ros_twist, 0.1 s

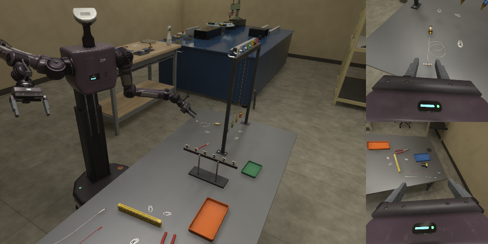R 425 -469 465, 77 -16 -61, 2 -96 28, 110. L 369 645 53, 69 41 -60, 51 -86 0, 43. Base. Camera 1555 -705 979, -61 63 -48, 70 71 3

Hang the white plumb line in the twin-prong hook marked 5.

right_twist: {linear: {x: 0.000, y: 0.000, z: 0.000}, angular: {x: 0.00, y: 0.00, z: 0.00}}
right_gripper: {position: 0.110}
left_twist: {linear: {x: 0.029, y: 0.007, z: -0.046}, angular: {x: 0.00, y: 0.00, z: 0.00}}
left_gripper: {position: 0.043}
cmd_vel: {linear: {x: 0.000, y: 0.000}, angular: {z: 0.00}}
